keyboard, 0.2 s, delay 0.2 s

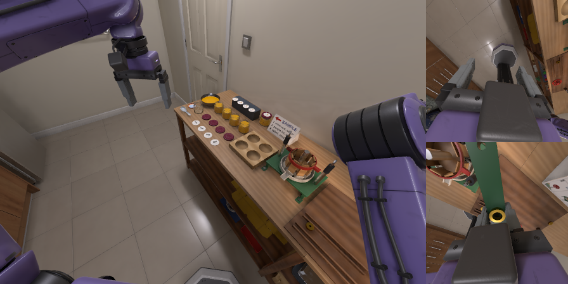R 532 435 305, 0 100 -1, 98 0 -21, 36. L -178 226 385, 0 100 0, 99 0 -11, 94. Base. Camera 708, 0 71 70, 100 0 0

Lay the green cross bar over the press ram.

R> a18 f2 w41 q14 x10
